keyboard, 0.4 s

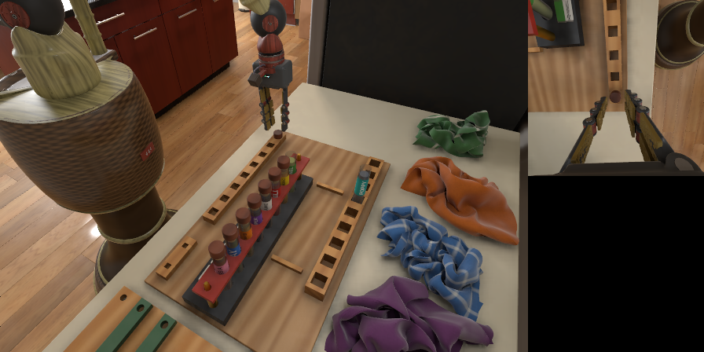R 15 517 741, 5 100 -4, -86 7 50, 36. Camera 595, -3 70 71, 100 4 0

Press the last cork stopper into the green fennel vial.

> d1 f5 s1
